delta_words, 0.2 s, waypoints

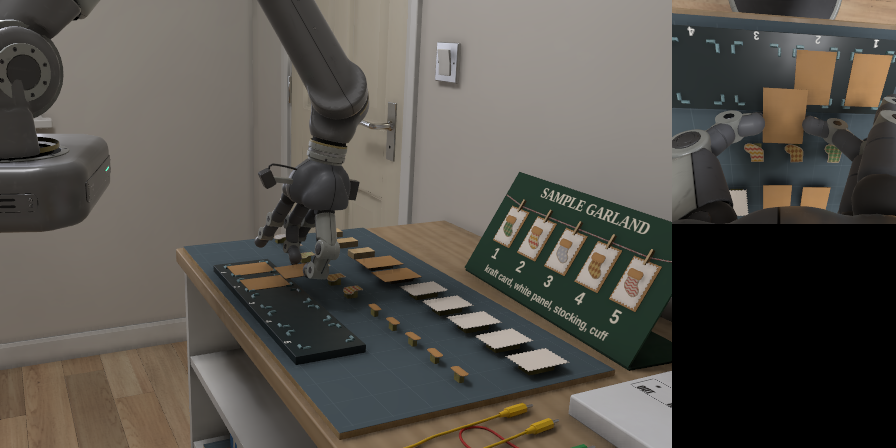R -46 373 1093, -19 98 -5, -41 -4 91, 42, tips 0 -34 158, 30 117 163, 0 31 160, -30 116 164. Base. Camera 427, 1 26 96, 100 -2 0

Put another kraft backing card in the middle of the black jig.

R left 21 down 4 near 41 tipaway 0 close 15t500503499i500503497m500497499r500501499 B500500500
